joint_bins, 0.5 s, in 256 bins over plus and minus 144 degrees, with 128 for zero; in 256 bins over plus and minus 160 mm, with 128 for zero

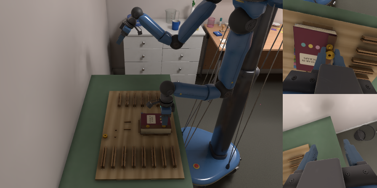R joints 8 25 106 0 -98 0, 648 -296 315, 54 -7 -84, -14 -99 0, 70. L joints 13 -6 114 0 -108 167, 385 284 107, 0 0 -100, 0 100 0, 22. Torso joints 769. Base. Camera 525 1143 973, -1 -79 -62, -100 2 0

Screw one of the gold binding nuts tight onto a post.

128 128 128 128 128 128 191 128 127 126 128 131 128 0 128 128 128 128
